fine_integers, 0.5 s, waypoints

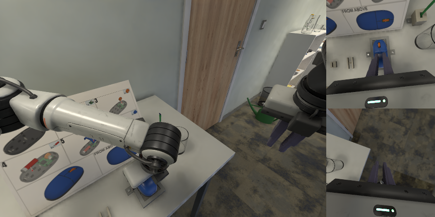R 404 -286 1047, 26 -22 -94, -63 -77 1, 15. L 388 69 896, 27 23 -94, 66 -75 1, 15. Base. Camera 156 3 1332, 81 3 -59, 3 -100 0
40422,-28562,104713,28115,-9999,4811,1510,38838,6947,89554,-27855,-10521,-5098,1466,0,0,0

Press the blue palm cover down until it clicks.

40551,-28575,104658,28116,-9997,4783,1510,38858,6937,89442,-27848,-10507,-5007,1475,3,-9,0
